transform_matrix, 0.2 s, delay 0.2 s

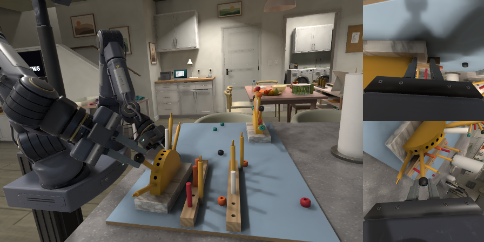R 442 -345 172, 66 40 -64, 32 62 72, 20. L 448 -87 55, 70 -20 -68, 26 97 -2, 29. Base. Camera 649 -762 361, -23 94 -25, 97 22 -7
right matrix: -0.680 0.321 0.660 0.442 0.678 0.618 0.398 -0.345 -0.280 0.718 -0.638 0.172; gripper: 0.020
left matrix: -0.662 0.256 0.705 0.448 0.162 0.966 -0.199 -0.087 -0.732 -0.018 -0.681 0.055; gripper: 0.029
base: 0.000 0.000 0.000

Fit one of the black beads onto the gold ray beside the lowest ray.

right matrix: -0.684 0.322 0.655 0.444 0.675 0.620 0.400 -0.344 -0.277 0.716 -0.641 0.171; gripper: 0.000
left matrix: -0.682 0.263 0.683 0.448 0.185 0.965 -0.186 -0.085 -0.708 0.000 -0.706 0.040; gripper: 0.030
base: 0.000 0.001 0.002
